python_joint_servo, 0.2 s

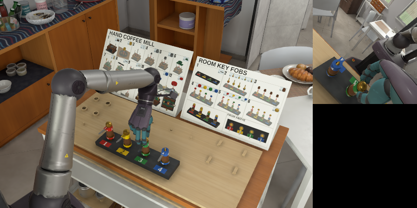R joints -26 37 -25 78 1 103 156, 479 28 946, 0 0 -100, -91 -41 0, 27, tips 16 25 124, 24 67 125, 6 67 125, -10 43 56, -22 42 51. Torso joints 584. Base. Camera -104 -610 1783, 56 55 -61, 69 -72 -1
arm.servo_j([-0.448, 0.638, -0.436, 1.361, 0.012, 1.793, 2.730])
arm.gripper.move(0.027)
arm.move_thumb(0.016, 0.025, 0.124)
arm.move_index(0.024, 0.067, 0.125)
arm.move_middle(0.006, 0.067, 0.125)
arm.move_ring(-0.010, 0.043, 0.056)
arm.move_little(-0.022, 0.042, 0.051)
torso.move(0.584)
base.move(0.000, 0.000, 0.000)

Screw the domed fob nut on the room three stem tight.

arm.servo_j([-0.544, 0.514, -0.365, 1.534, -0.301, 1.563, 2.346])
arm.gripper.move(0.029)
arm.move_thumb(0.016, 0.024, 0.124)
arm.move_index(0.024, 0.068, 0.125)
arm.move_middle(0.006, 0.068, 0.125)
arm.move_ring(-0.010, 0.042, 0.060)
arm.move_little(-0.022, 0.040, 0.055)
